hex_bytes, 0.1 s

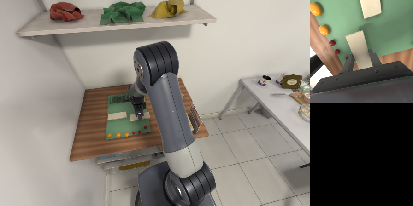R -96 681 467, 0 100 1, -19 -1 98, 45. Base. Head -16 50. Camera 741, 0 77 64, 100 0 0

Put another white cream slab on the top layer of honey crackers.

6DC8AB7EB7E480B74A999800800800800800
